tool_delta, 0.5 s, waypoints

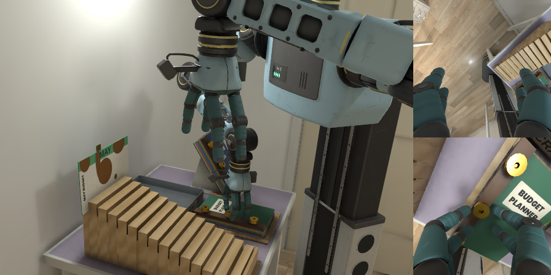R 119 601 1064, 0 100 0, -25 0 97, 33, tips 19 -25 132, 19 24 131, -19 24 131, -19 -24 131. L 21 220 620, 0 100 0, -40 0 92, 112, tips 19 66 131, 19 -66 131, -19 -66 131, -19 66 131. Base. Camera 663, 2 33 94, 100 -6 0

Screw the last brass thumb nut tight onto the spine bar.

R500499500500500502486t500508499i500493500m500493500r500505500 L500500500500500500500 B500500500
